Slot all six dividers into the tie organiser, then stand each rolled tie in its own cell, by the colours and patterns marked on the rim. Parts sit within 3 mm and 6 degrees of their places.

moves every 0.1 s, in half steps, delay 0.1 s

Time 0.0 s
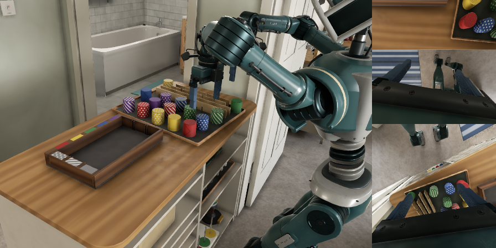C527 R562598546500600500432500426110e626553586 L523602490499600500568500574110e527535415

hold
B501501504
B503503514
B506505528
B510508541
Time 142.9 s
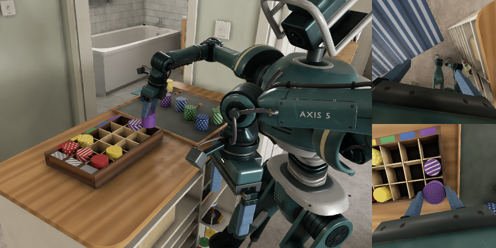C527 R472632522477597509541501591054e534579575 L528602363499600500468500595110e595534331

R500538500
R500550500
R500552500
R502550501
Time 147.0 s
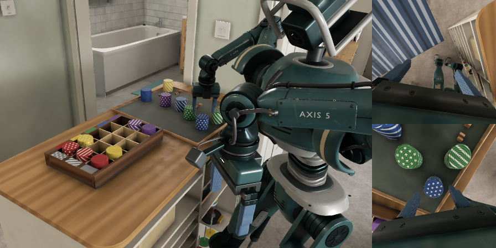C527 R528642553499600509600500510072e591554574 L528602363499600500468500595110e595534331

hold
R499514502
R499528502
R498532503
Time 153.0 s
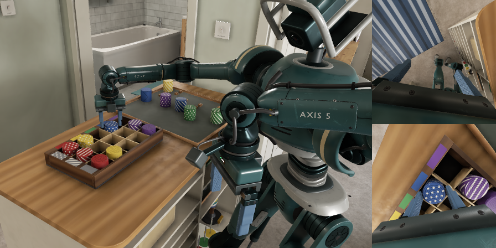C527 R435649524496599510594500535062e506595550 L528602363499600500468500595110e595535331

hold
hold
R499476502
R499450502
R503426502
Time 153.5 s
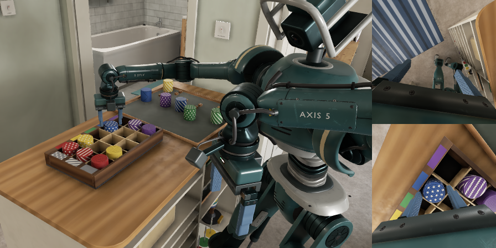C527 R435642524496599509594500535062e506594550 L528602363499600500468500595110e595535331

R512414508500500500510
R535418523503500499500
R563432539
R586460555504500501500
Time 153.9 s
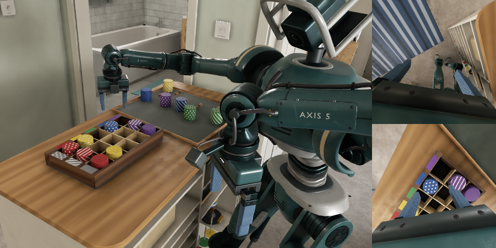C527 R444626530496599511594500535072e510588557 L528602363499600500468500595110e595535331

R603484566504500501500
R609498570504500501500
R609502570504500501500
R610502569504500501500
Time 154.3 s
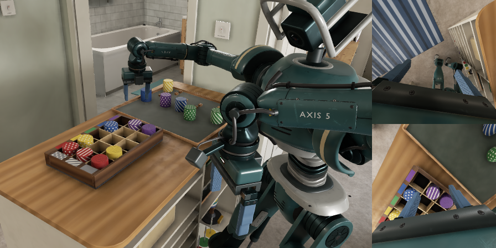C527 R464625543494599514594500535072e532580574 L528602363499600500468500595110e595535331

R610500569504500501500
R612500570506500502500
R612500570506500502500
R609500570504500501500e629436497
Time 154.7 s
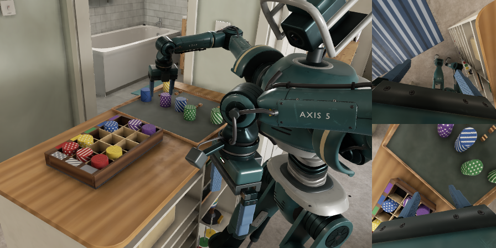C527 R488625559492598518594501535072e560563580 L528602363499600500468500595110e595535331

R608502569504500501500e630448485
R603514566504500501500e619458476
R591528558504500501500e600470473
R564548540e555488482
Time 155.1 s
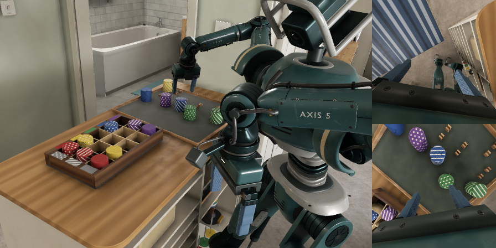C527 R511629574491597522594501535072e585554576 L528602363499600500468500595110e595534331

R533562522
R512562511
R505548503
R502526501502500501500
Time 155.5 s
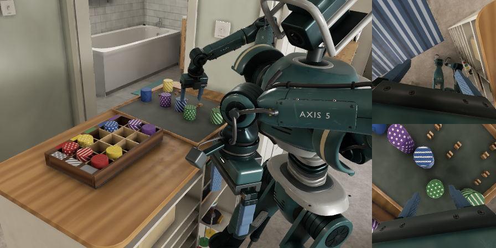C527 R514641576491597522594500535072e586554576 L528602363499600500468500595110e595534331

R500508500
hold
hold
R500514500
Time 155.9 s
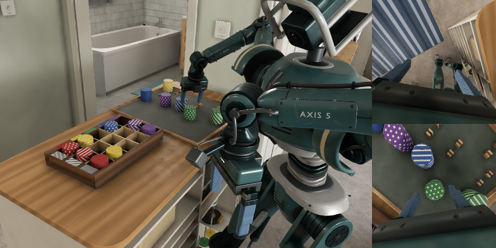C527 R514642576491597522594501535072e586554576 L528602363499600500468500595110e595534331

R500528500
R499532502
R499530502
R500518500
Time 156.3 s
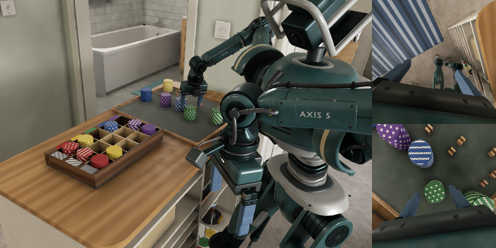C527 R514648576491597522594501535072e583556577 L528602363499600500468500595110e595534331

hold
hold
R501500498500500500477
hold
R500500500
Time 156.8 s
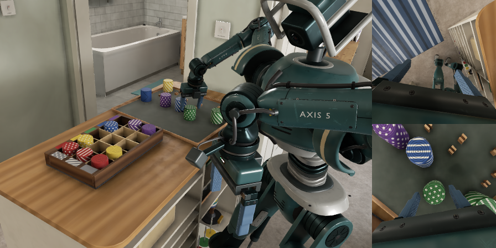C527 R514649576491597523594501535063e582556577 L528602363499600500468500595110e595534331

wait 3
R500500500500500500494
hold
hold
R500478500
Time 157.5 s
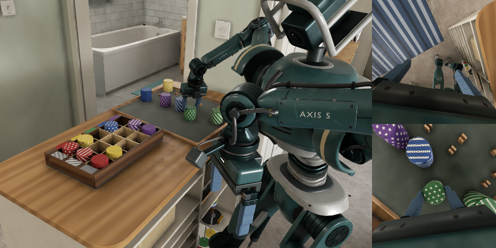C527 R514649576491597523594501535054e582556577 L528602363499600500468500595110e595534331

R500456500
R500434500e531490489
R497422498500498500500e529492488
R480422487500490500500e513494494
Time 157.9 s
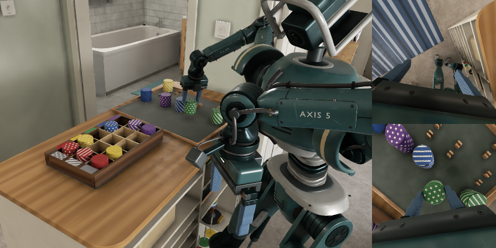C527 R513634575490597522593501537054e588554575 L528602363499600500468500595110e595534331

R459434471500482500500
R432460450500468500500
R411486436500458500500
R399500428500454500500
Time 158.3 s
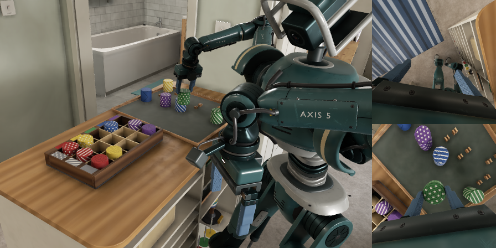C527 R500626566486597520583501555054e578556578 L528602363499600500468500595110e595534331

R399502428500452500500e394548518
R400502426500452500500
R400500426499452502500
R401500425499452502500
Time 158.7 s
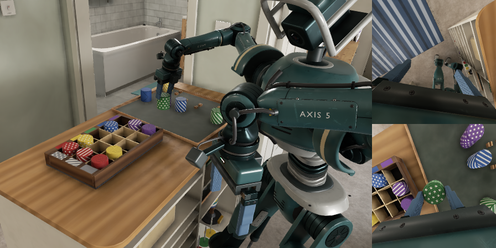C527 R476626548480597512555501584054e555566580 L528602363499600500468500595110e595534331

R400500424499452502500
R400500426502452501500
R400500426502452501500
R401498425499454502500
